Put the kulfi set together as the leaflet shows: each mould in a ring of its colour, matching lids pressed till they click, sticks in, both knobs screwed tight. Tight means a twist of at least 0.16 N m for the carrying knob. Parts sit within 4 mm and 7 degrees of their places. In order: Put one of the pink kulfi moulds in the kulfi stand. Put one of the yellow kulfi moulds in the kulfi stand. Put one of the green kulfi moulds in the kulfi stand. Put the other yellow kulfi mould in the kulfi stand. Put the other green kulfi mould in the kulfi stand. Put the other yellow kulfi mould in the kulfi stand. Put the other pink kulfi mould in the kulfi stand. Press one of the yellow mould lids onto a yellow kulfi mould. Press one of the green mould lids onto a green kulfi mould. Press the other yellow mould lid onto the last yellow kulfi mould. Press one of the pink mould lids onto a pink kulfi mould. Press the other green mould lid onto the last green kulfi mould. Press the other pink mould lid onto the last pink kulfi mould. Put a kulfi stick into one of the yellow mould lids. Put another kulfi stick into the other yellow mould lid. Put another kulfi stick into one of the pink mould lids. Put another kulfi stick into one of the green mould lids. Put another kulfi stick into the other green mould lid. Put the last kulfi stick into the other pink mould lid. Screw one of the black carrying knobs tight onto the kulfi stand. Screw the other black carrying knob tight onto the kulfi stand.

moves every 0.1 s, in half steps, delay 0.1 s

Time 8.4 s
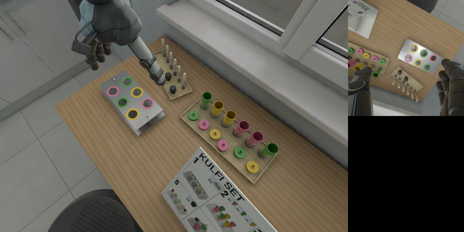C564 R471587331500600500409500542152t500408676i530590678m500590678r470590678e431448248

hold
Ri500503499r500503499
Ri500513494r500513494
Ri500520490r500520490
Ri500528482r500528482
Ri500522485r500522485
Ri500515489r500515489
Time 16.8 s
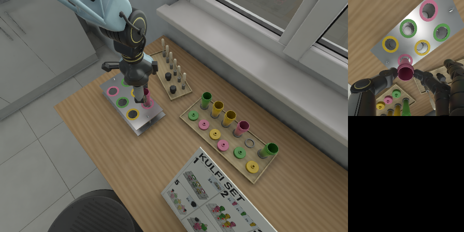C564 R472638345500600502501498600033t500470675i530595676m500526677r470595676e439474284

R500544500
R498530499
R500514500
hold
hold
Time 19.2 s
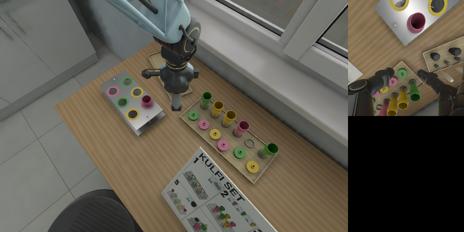C564 R505637338499600502501498600053t500460676i530624657m500537678r470624657e457481276

R623498472498500499500
R623500472
R620500473
R615502474
R594506479
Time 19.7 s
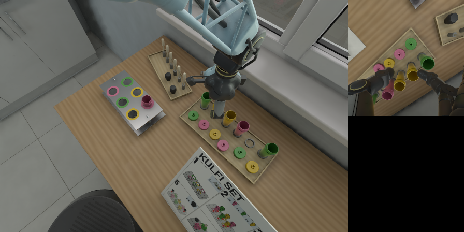C564 R538637330499600500501500600053t500460676i530625657m500537678r470625657e472493270

R568512484498500499500
R539520491
R518526496
R506518499
hold
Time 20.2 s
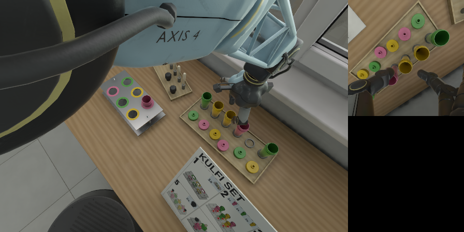C564 R554641326499600500501500600053t500460676i530625657m500537678r470625657e480504268

hold
hold
hold
R498516499501500498500t500503500m500497500
R497532500t500505500m500495500
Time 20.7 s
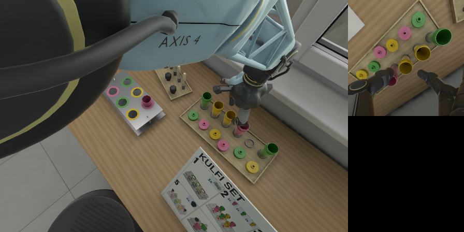C564 R554641326500600500501500600053t500460676i530625657m500537678r470625657e480504268

R497538500
R502530501t500505500m500495500
R500518500t500505500m500495500
Rt500505500m500495500
Rt500505500m500495500
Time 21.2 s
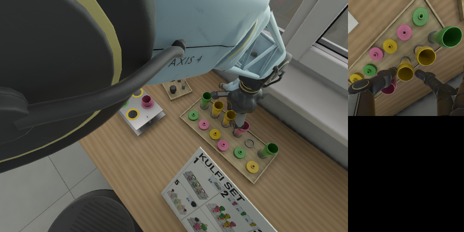C564 R554649326500600500501500600041t500466676i530625657m500531678r470625657e482509269

Rt500505500m500495500
Rt500501500m500497500
R500498500t500505498i500496504m500491497r500496504
R500486500t500509497i500493506m500484495r500493506
R498468499t500511497i500493506m500482494r500493506
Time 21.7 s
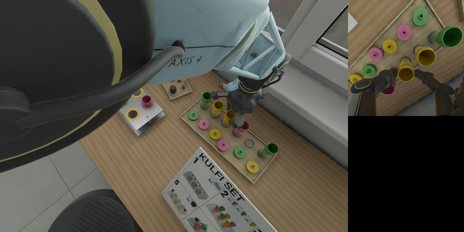C564 R554649326500600500501500600035t500469676i530624657m500528678r470624657e481509269

R496438499t500512496i500492506m500482494r500492506
R490414500i500492506r500492506
R474400501500498500500t500512497i500492506r500492506
R449400503i500492505r500492505
R422410506499498502500i500492505r500492505
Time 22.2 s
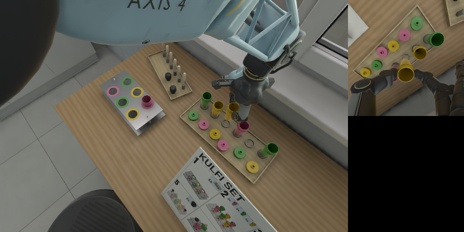C564 R551632326501600501500499600033t500470675i530613667m500526678r470613667e476496266

R399428507499496502500i500492505r500492505
R385458506i500492505r500492505
R379482507499496502500
R378496509499496502500
R381498508499496502500
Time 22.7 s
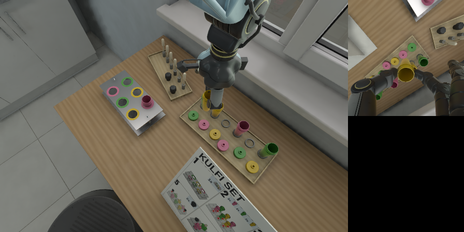C564 R525617328501600501497499600033t500470676i530601674m500526678r470601674e460475264

R379500507499496502500
R379500507
R379500507499496502500
R379500507
R379500507499496502500
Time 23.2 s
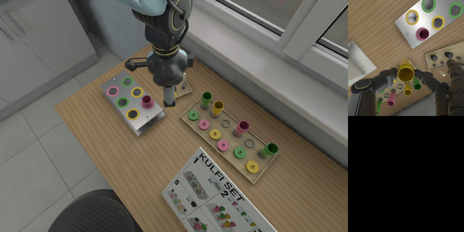C564 R493617330501600500494500600033t500470676i530600675m500526678r470600675e444463266

R381500508499496502500
R389502507
R402508506500498500500
R429528503
R453544503499498502500
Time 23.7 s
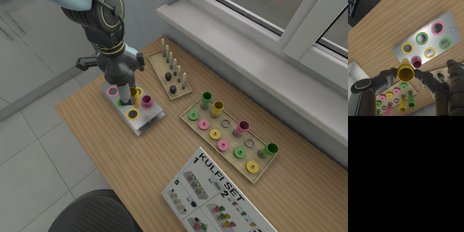C564 R463617332501600500491500600033t500470676i530600675m500526678r470600675e430457268

R479546502
R493536500
R500518500
hold
hold
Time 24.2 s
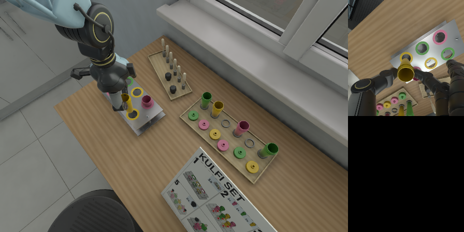C564 R457627332500600500490500600033t500470676i530600675m500526678r470600675e430461274

hold
R500512500503500500500
R500526500
R500542500503500500500
R500552500
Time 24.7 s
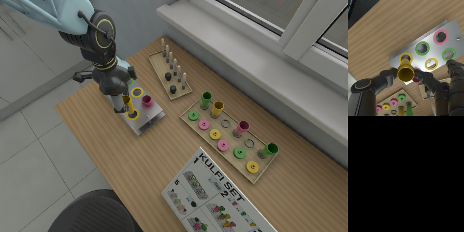C564 R457630332500600501490499600033t500470676i530600675m500526678r470600675e431462275

R500560500502500501500
R502558501
R500550500
R498540499
R500530500
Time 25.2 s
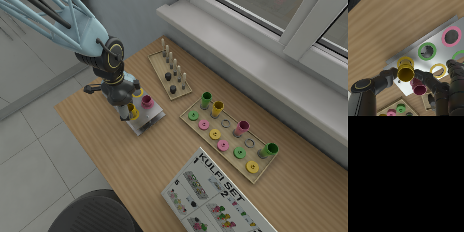C564 R457645333500600502490498600033t500470676i530600675m500526678r470600675e436471283

R502522501
R500512500
hold
hold
hold
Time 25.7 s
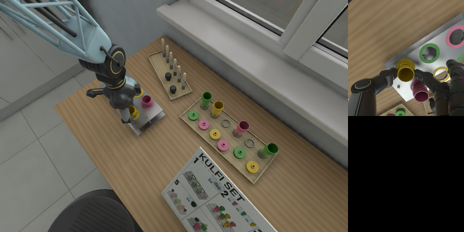C564 R457649332500600502490498600033t500470676i530600675m500526678r470600675e437475286

Rt500509498m500487496
R500502500t500503499m500495499
Rt500499500m500501500
hold
Rt500499500m500501500
R500498500t500499500
R500484500t500497500m500502500
R501468498t500492500i500508495m500507500r500508495
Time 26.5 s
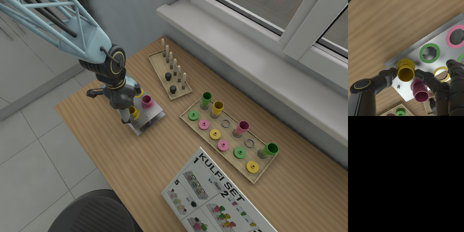C564 R457649333500600502490498600037t500469676i530600675m500529678r470600675e437475286

R507448497t500491500i500514491m500509500r500514491
R516438494t500494500i500515490m500507500r500515490
R538454488i500515489m500503500r500515489
R563478481i500512490r500512490
R592494475i500509493r500509493
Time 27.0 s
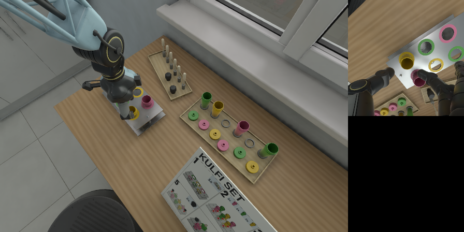C564 R461637331500600502490498600053t500461676i530615665m500537678r470615665e436467278

R609498468
R617500463i500503498r500503498
R619500465
R619500465
R617500463
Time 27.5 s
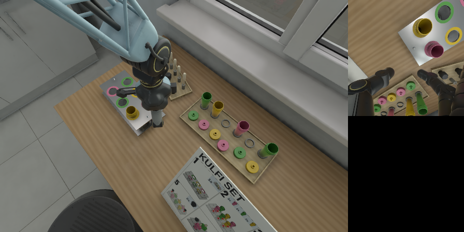C564 R486636324500600502490498600053t500461676i530625657m500537678r470625657e452471268

R617500463
R619500465498500499500
R618500466
R618500466
R619500465
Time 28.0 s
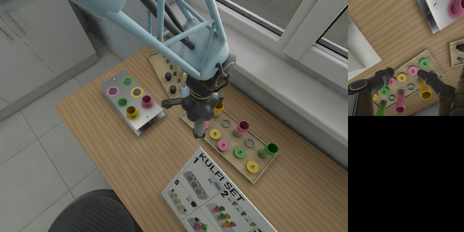C564 R520636314499600501490499600053t500461676i530625657m500537678r470625657e467479259

R619500465
R618500466
R618500466
R619500465
R619502465
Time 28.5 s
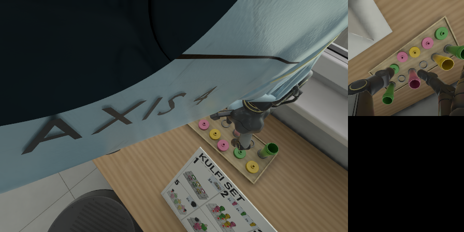C564 R552636305499600501490499600053t500461676i530625657m500537678r470625657e481491252

R613502465
R607502468
R589506472
R564512482
R536520491500500497500
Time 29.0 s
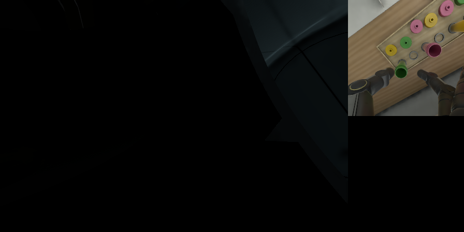C564 R578637296499600501490499600053t500461676i530625657m500537678r470625657e493510246

R515524496
R506518499
hold
hold
R497498500
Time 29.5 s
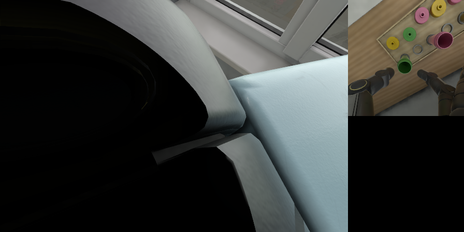C564 R586641295500600501490499600053t500461676i530625657m500537678r470625657e495516247

R497502500t500502500m500498500
R497516498t500505500m500495500
R496530495497500500500m500495500
R498536496t500505500m500495500
R498532499t500505500m500495500
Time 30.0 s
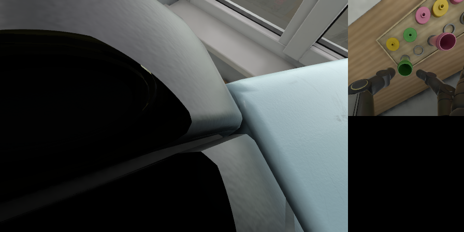C564 R585644294500600500490500600046t500464676i530625657m500533678r470625657e496518247

R498520499t500505500m500495500
Rt500505500m500495500
Rt500505500m500495500
Rt500502499m500496499
Rt500506498i500497502m500490497r500497502
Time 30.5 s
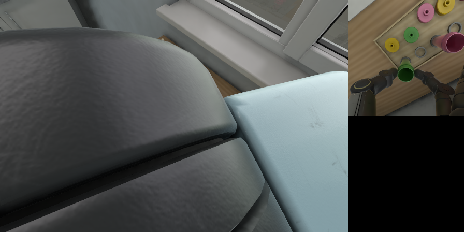C564 R585649294500600500490500600036t500469676i530625657m500528679r470625657e496520248

R500496500t500510497i500493506m500483494r500493506
R500482500t500511497i500492507m500482494r500492507
R497464500t500512497i500492506m500482494r500492506
R487434505i500492506r500492506
R470412511i500492506r500492506
